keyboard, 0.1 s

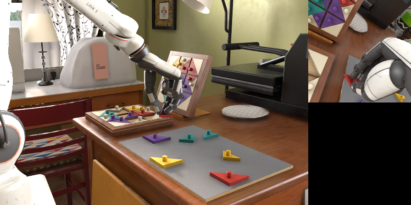R 29 278 1028, 3 100 1, 94 -3 35, 3, tips 22 52 176, 34 77 178, 9 75 177, -14 61 80, -31 59 72. Camera 371, 0 24 97, 100 0 0

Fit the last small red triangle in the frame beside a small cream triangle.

> a16 f2 w18 x3
